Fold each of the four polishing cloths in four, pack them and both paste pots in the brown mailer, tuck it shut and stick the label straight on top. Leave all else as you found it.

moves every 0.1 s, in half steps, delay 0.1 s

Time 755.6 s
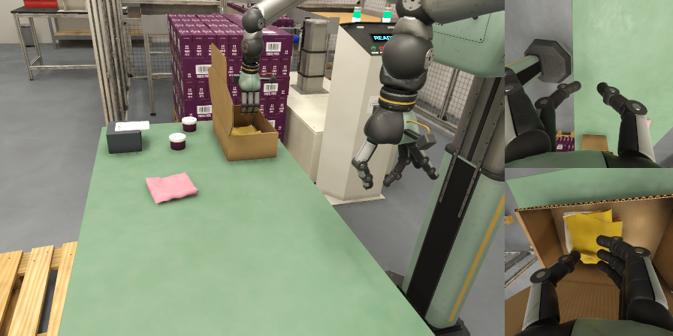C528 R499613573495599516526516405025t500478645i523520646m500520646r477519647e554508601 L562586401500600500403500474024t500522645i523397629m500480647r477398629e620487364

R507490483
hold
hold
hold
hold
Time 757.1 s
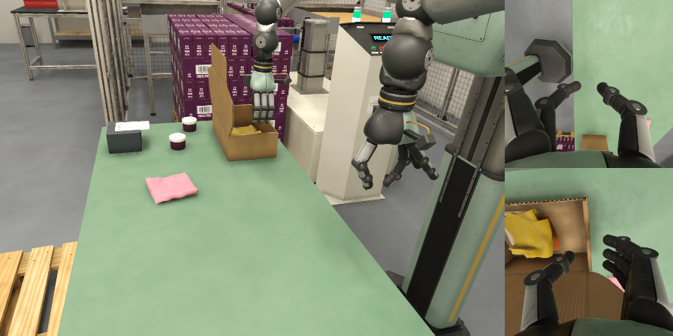C528 R510605530495600497529499404043t500469645i523530647m500530646r477530647e548507590 L562586401500600500403500474024t500522645i523397629m500480647r477398629e620486364

R522498418491496505500
R523498416489496506500e486506464
R518500417488496508500e484506459
R510502416487494510500 Le493496506
R501508416489494511500
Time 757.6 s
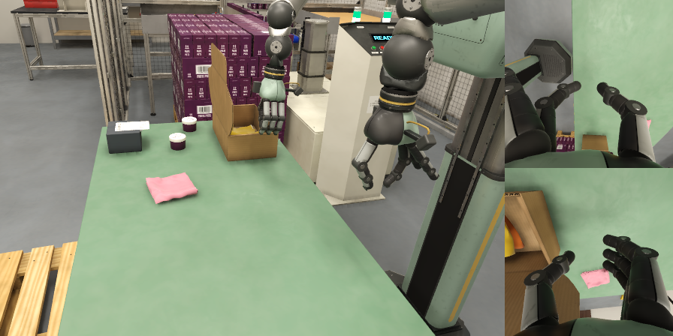C528 R514606508489599489532493406043t500469645i523530647m500530646r477530647e545508582 L562586401500600500403500474024t500522645i523397629m500480647r477398629e620487364

R494512418489496511500
R490516418488496513500
R486516421487494512500
R486512438490496509500
R489510457493498506500
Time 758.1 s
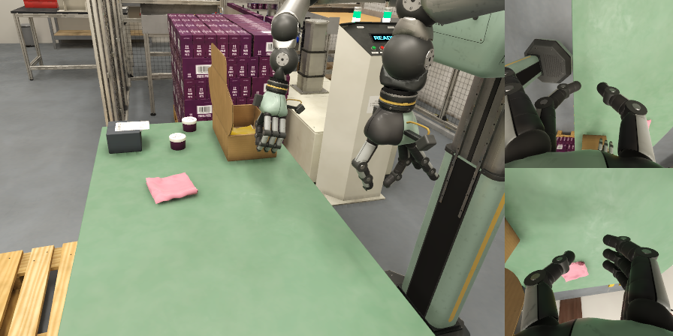C528 R510610486481596478538487408043t500469645i523530647m500530646r477530647e542514570 L562586401500600500403500474024t500522645i523397629m500480647r477398629e620486364

R496504479496498505500
hold
hold
hold
hold
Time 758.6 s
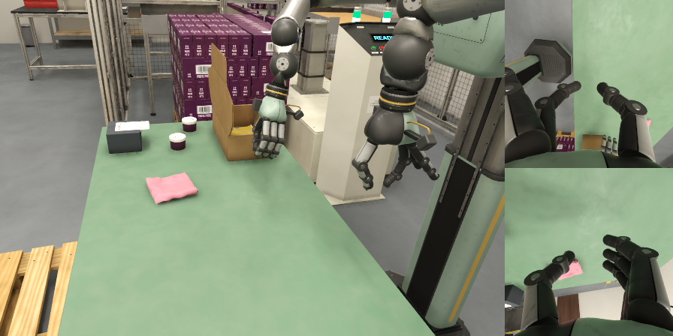C528 R509611482478595476539486409043t500469645i523530647m500530646r477530647e541516566 L562586401500600500403500474024t500522645i523397629m500480647r477398629e620486364

R502498501
B503500500
B511500500
B522500500
B533501500
B540501501
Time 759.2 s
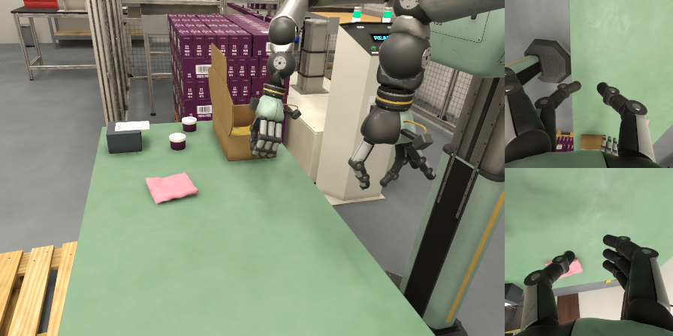C528 R506610481478595476539486409043t500469645i523530647m500530646r477530647e537516564 L559585400499600500403499474024t500522645i523397629m500480647r477398629e615486363

B542501501
B540500500
B533500500
B523500500
B511500500
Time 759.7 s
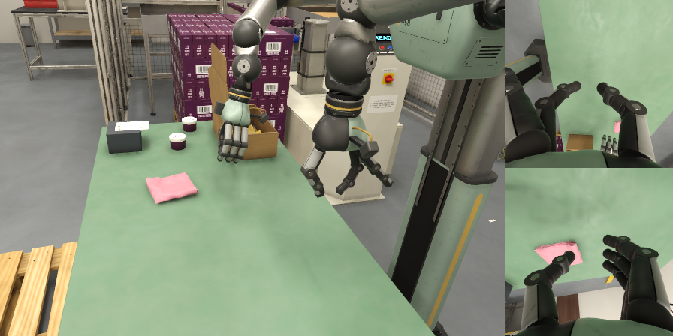C528 R482611474479595476539486409043t500469645i523530647m500530646r477530647e515515559 L535586393500600500403500474024t500522645i523397629m500480647r477398629e594486357

hold
hold
hold
hold
hold
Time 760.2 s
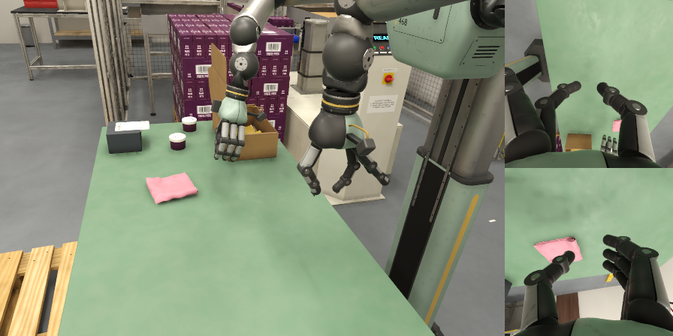C528 R483610474478595476539486409043t500469645i523530647m500530646r477530647e514515558 L536585393500600500403499474024t500522645i523397629m500480647r477398629e593486357

hold
hold
hold
hold
R494502500
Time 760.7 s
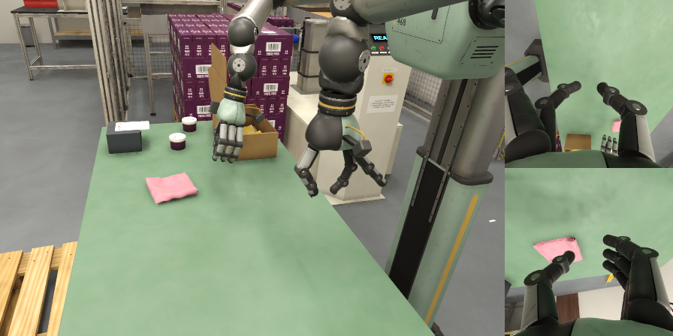C528 R482610474478595476539486409043t500469645i523530647m500530646r477530647e514516558 L535586393500600500403500474024t500522645i523397629m500480647r477398629e593486357

R479506498497498501500
R467512496497498503500
R459516494497498503500
R460518493496498505500
R459520494494498504500
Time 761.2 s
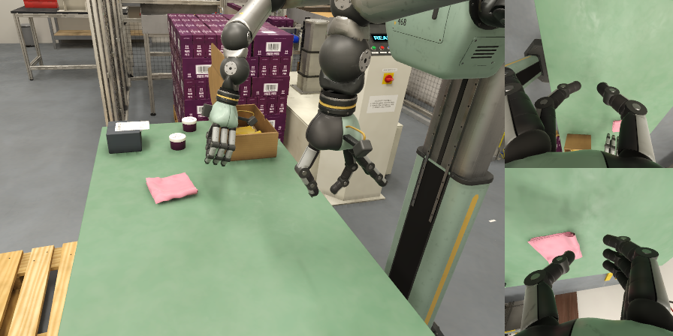C528 R475613472478594474541485410043t500469645i523530647m500530646r477530647e514518556 L535586393500600500403500474024t500522645i523397629m500480647r477398629e593486357

R461522495494498504500
R463524496496498505500
R463528496497498503500
R464530498497498503500
R466530499
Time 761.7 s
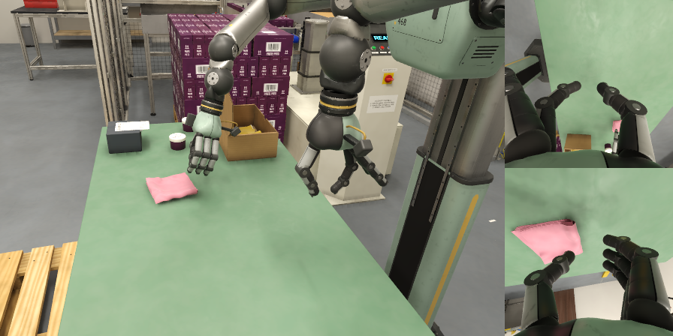C528 R464620470475592470543483411043t500469645i523530647m500530646r477530647e515523552 L535586393500600500403500474024t500522645i523397629m500480647r477398629e593486357

R468532500
R472536500
R473538502497498501500
R479540504
R483540504
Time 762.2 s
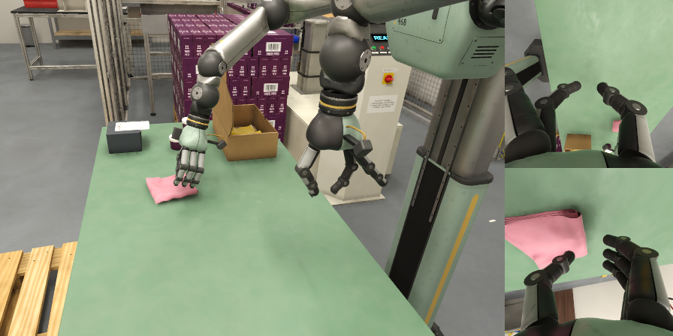C528 R454630470475591468545482412043t500469645i523530647m500530646r477530647e516529544 L535586393500600500403500474024t500522645i523397629m500480647r477398629e593486357

R492536503
R497524503
hold
hold
R503498503
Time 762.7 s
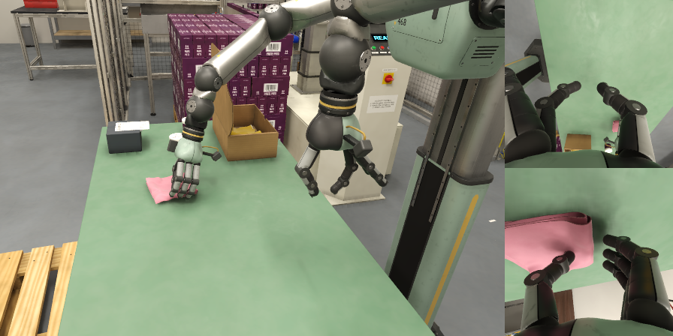C528 R451638470475591468545482413043t500469645i523530647m500530646r477530647e518535538 L535586393500600500403500474024t500522645i523397629m500480647r477398629e593486357

hold
hold
hold
R500498504
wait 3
R503502503
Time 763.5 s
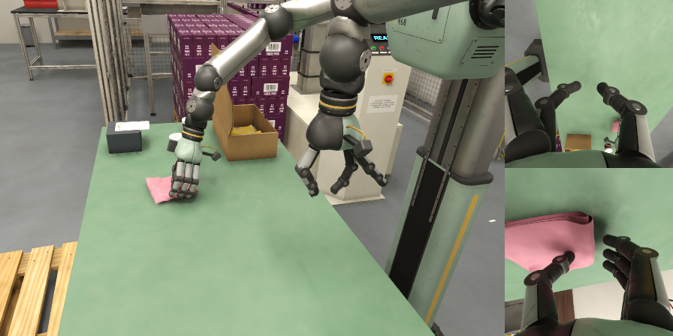C528 R451638470475591468545482413043t500469645i523530647m500530646r477530647e518535538 L535586393500600500403500474024t500522645i523397629m500480647r477398629e593486357

R503506503
R504508501
R504506501
hold
R504504501
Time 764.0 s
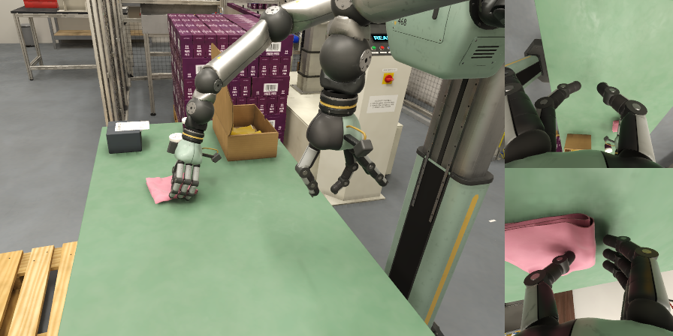C528 R451639470474591468545482412043t500469645i523530647m500530646r477530647e518536538 L535586393500600500403500474024t500522645i523397629m500480647r477398629e593486357

hold
Rt500499501
R506504502
R510504497498498499500
R516504493498494499500
R522504487501492498500
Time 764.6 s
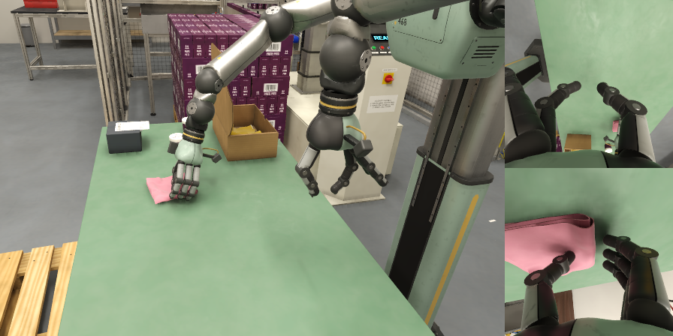C528 R452639469474591468546482413043t500469645i523530647m500530646r477530647e518536538 L535586393500600500403500474024t500522645i523397629m500480647r477398629e593486357

R528504483501490496500
R532504478502488494500
R534504479505486493500e503494467
R538506481505484493500
R540504481505482493500
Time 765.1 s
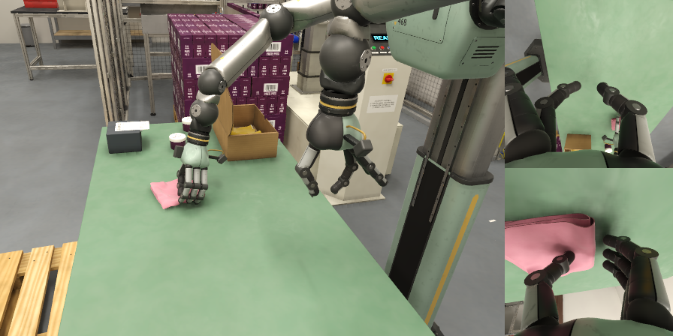C528 R458639465480593469554484418043t500469645i523530647m500530646r477530647e518534534 L535586393500600500403500474024t500522645i523397629m500480647r477398629e593486357

R543504485505480493500
R544504487507480494500
R542504491507478494500
R542504493507478494500
R545504496507476494500
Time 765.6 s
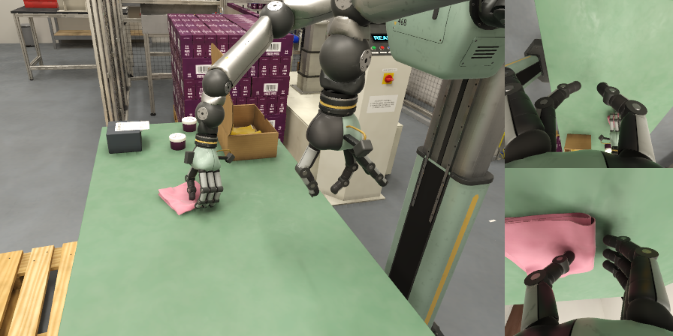C528 R468640461489595472568487428043t500469645i523530647m500530646r477530647e518532530 L535586393500600500403500474024t500522645i523397629m500480647r477398629e593486357

R546504497507476494500
R548504500507474494500
R549504502507474494500
R548504504507476494500
R545504505508476497500
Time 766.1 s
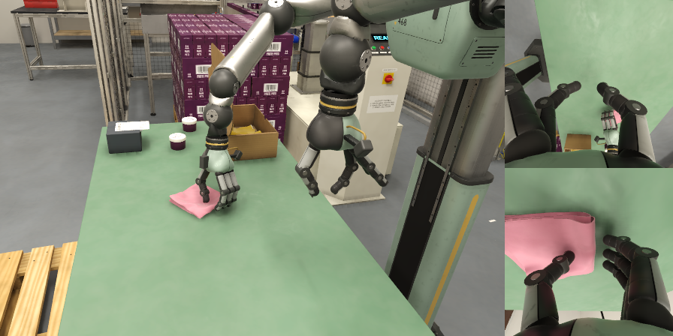C528 R479640460499597478582488444044t500469645i523530647m500530646r477530647e518529528 L535586393500600500403500474024t500522645i523397629m500480647r477398629e593486357

R545504507508474497500
R546504510508476497500
R545504512508476497500
R545504512508474497500e502488484
R545504512508476497500
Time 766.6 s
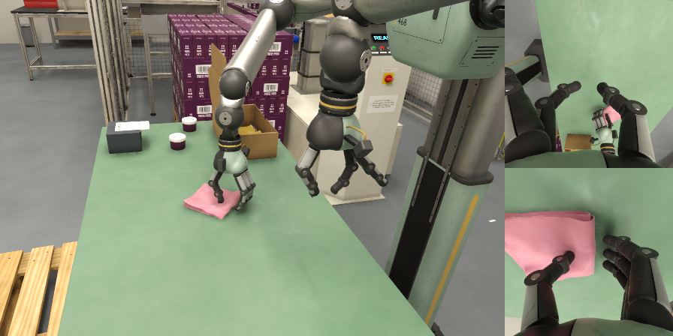C528 R491640462504599486594491466044t500468645i523530647m500530646r477530647e517525526 L535586393500600500403500474024t500522645i523397629m500480647r477398629e593486357

R544504513508478497500
R543504517508478497500t500501500
R543504517509476499500
R542504519509476499500
R542504519509476499500
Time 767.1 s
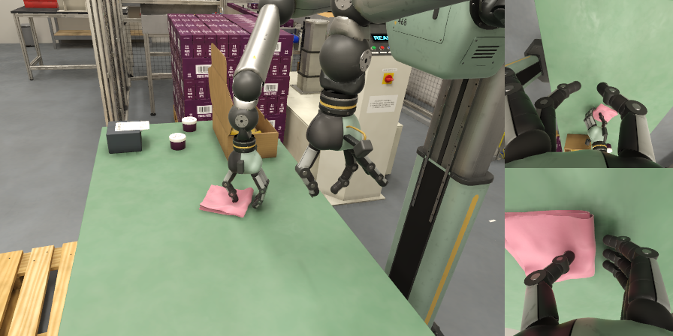C528 R501640466506600495599493486043t500469645i523530647m500530646r477530647e517522524 L535586393500600500403500474024t500522645i523397629m500480647r477398629e593486357

R539504520507478499500
R541504521504480500500
R540504523503480499500
R538504524501480498500
R537504526501480498500
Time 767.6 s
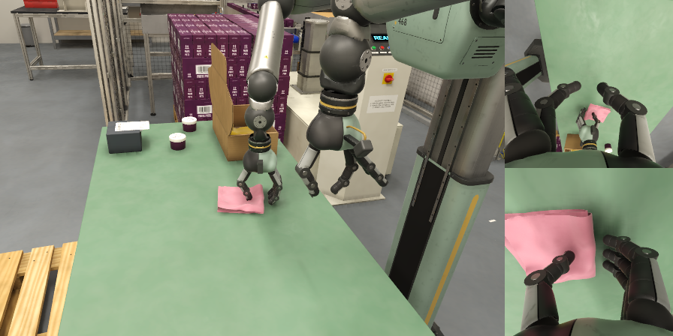C528 R510641470506600500600494503043t500469645i523530647m500530646r477530647e517520525 L535586393500600500403500474024t500522645i523397629m500480647r477398629e593486357

R537504526501480498500
R537504526501482498500
R537502526501484498500e497512523
R533502524501486498500e498524527
R529504520501486498500e500524522
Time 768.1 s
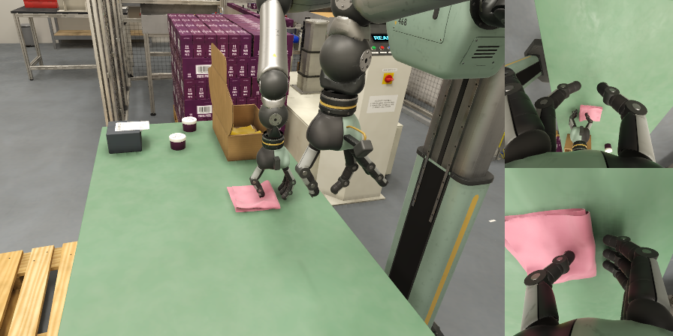C528 R519641476506600501598494519043t500469645i523530647m500530646r477530647e515519530 L535586393500600500403500474024t500522645i523397629m500480647r477398629e593486357

R523502518501488498500e500516515
R518502514e500508504
R512504509501498498500
R505502504501498498500t500501500
hold
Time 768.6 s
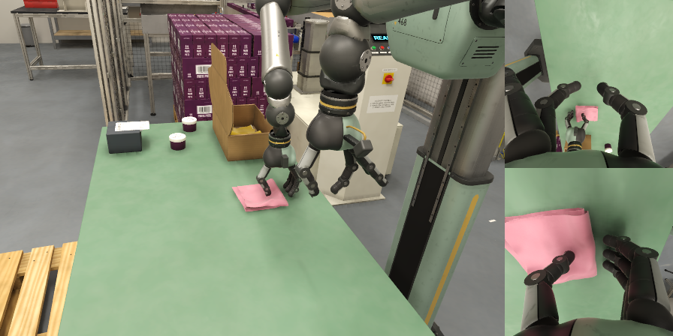C528 R523641478506600501596494526043t500469645i523530647m500530646r477530647e515521534 L535586393500600500403500474024t500522645i523397629m500480647r477398629e593486357

hold
hold
R501504503 B499500500
R497504503 B497500500
R495502502 B495500500
R491502501 B493500500
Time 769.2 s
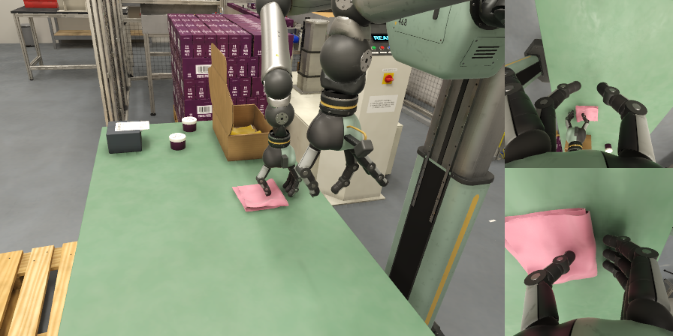C528 R523641478506600501596494526043t500469645i523530647m500530646r477530647e516521534 L536586393500600500403500474024t500522645i523397629m500480647r477398629e594486357

R487502499 B491500500
R483502500 B490500500
R479504498 B488500500
R475504497 B487500500
R475502497t500499501 B486500500
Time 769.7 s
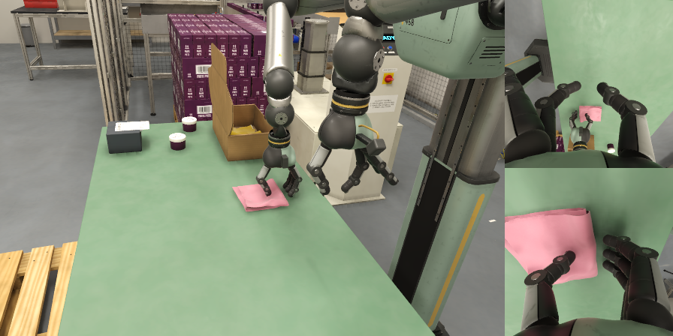C528 R523641478506600501596494526042t500470645i523530647m500530646r477530647e522521534 L542586395500600500403500474024t500522645i523397629m500480647r477398629e600486359

R474504496 B485500500
R472504495 B484500500
R474504496t500498501 B484500500
R473504498 B484500500
R473504498 B485500500
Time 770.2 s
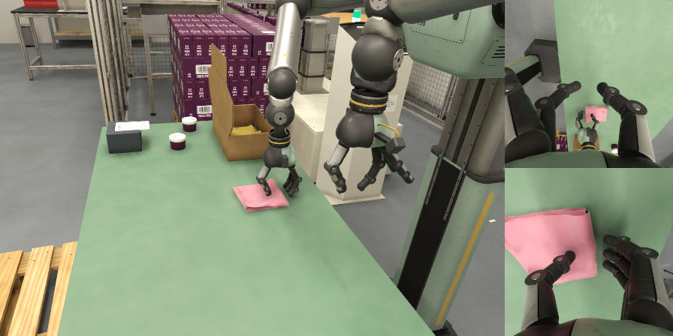C528 R523641478506600501596494526043t500469645i523530647m500530646r477530647e529521533 L549586397500600500403500474024t500522645i523397629m500480647r477398629e606486360

R474506496 B485500500
R474506496 B485500500
R477504497t500498500 B486500500
R481506499 B488500500
R483506500 B490500500
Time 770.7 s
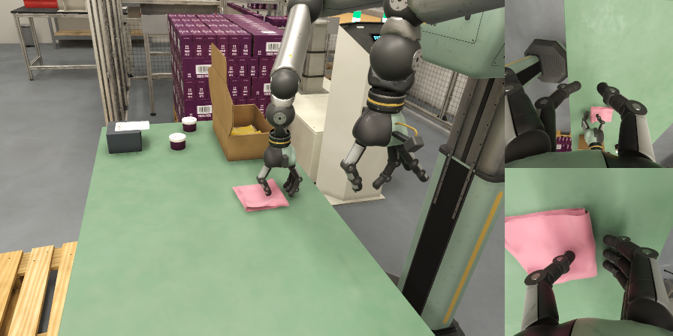C528 R523640478506600501596494526043t500469645i523530647m500530646r477530647e538522532 L557586399500600500403500474024t500522645i523397629m500480647r477398629e614486362

R485506500 B491500500
R489504500 B493500500
R493504501 B495500500
R497504503 B497500500
hold
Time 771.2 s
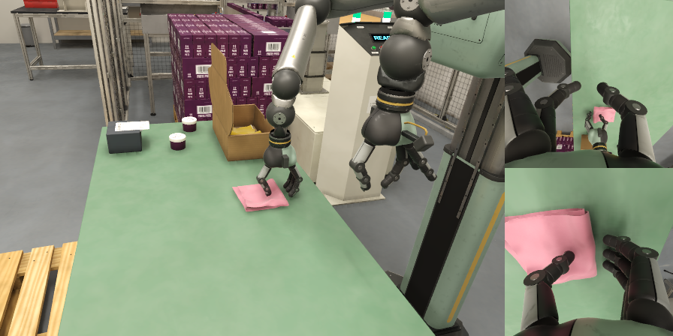C528 R523641478506600501596494526044t500468645i523530647m500530646r477530647e543523531 L561586400500600500403500474024t500522645i523397629m500480647r477398629e618486363

hold
hold
R503500503
R505502504t500499501
R509504506
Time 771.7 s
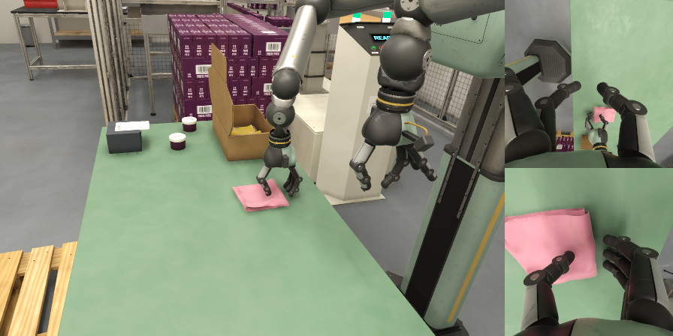C528 R523640478506600501596494526044t500468645i523530647m500530646r477530647e543523531 L561586400500600500403500474024t500522645i523397629m500480647r477398629e618486364

R516504509t500500501
R523504512
R529504514
R533504515
R536504517501500498500t500502500
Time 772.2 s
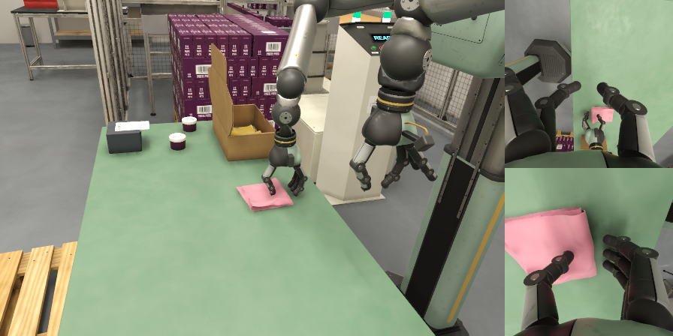C528 R527640480505600501596495526045t500467645i523530647m500530646r477530647e542522534 L561586400500600500403500474024t500522645i523397629m500480647r477398629e619486364

R540504518500500500500
R540504518t500503500
R541504516
R541504516t500503500
R541504516
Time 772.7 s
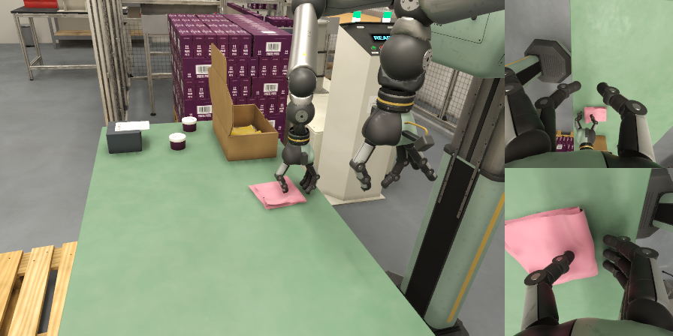C528 R537641483504600501596496526044t500468645i523530647m500530646r477530647e541522539 L561586400500600500403500474024t500522645i523397629m500480647r477398629e619486364

R538504517500500500500
R536504517
R535504516
R531504515
R527502513
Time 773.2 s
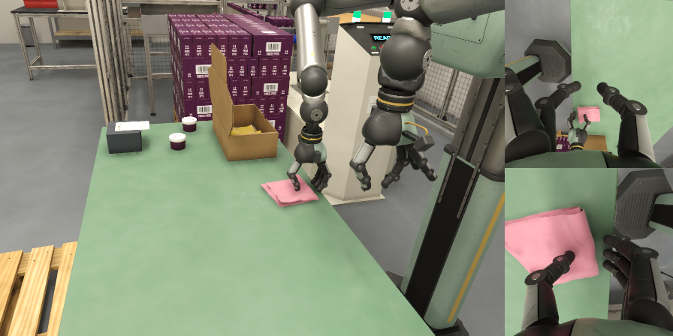C528 R546641487504600500596496526043t500469645i523530647m500530646r477530647e541522543 L561586400500600500403500474024t500522645i523397629m500480647r477398629e619486363

R523504512
R518504509500500500500t500502499
R514504508e500498494
R510504506502500501500e500498494
R509504504499500508500e501504498
